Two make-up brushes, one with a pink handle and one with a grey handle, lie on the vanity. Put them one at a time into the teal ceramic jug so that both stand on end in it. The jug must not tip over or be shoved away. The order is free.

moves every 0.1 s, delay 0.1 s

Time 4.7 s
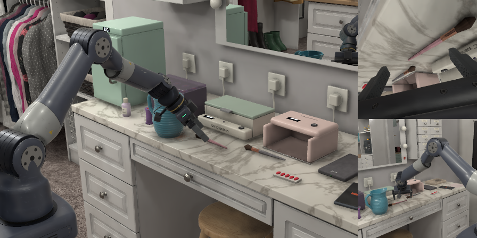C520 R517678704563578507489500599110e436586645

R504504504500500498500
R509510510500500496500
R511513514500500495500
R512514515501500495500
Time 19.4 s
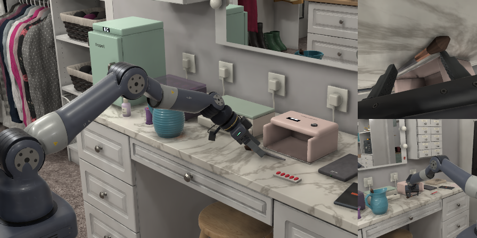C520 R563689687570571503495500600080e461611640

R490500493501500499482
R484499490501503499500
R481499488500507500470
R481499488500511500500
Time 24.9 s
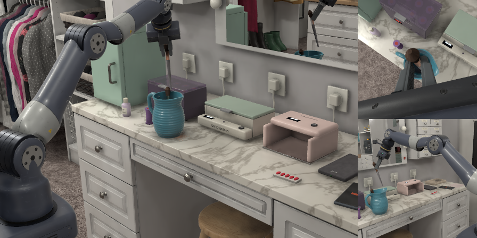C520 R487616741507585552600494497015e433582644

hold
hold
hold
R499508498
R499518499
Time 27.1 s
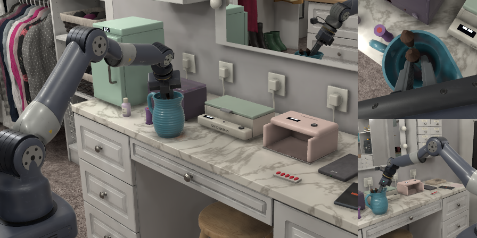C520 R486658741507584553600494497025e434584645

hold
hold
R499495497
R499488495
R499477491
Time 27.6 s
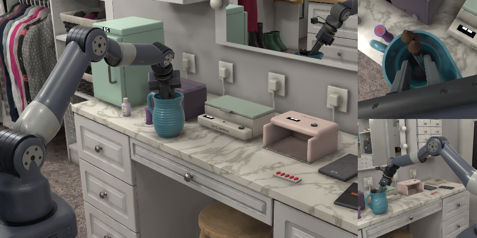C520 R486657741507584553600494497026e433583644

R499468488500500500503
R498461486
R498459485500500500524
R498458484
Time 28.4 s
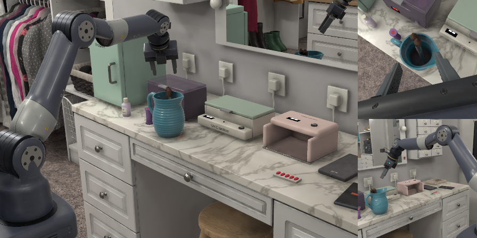C520 R484626729507584553600494497069e427570632

R499487493
R500494496
hold
hold
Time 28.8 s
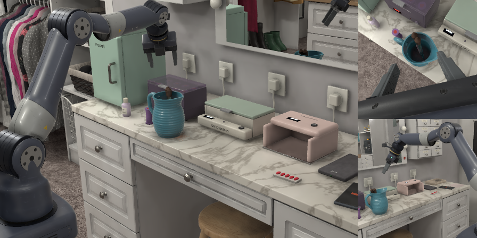C520 R484621727507584553600494497070e426569630

hold
hold
hold
hold
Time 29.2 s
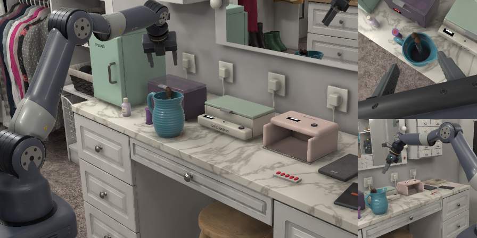C520 R484621727507584553600494497070e426569630

hold
hold
hold
hold
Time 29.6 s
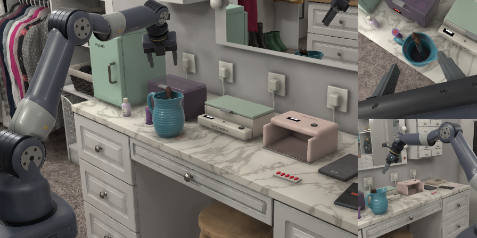C520 R484621727507584553600494497070e426569630

done
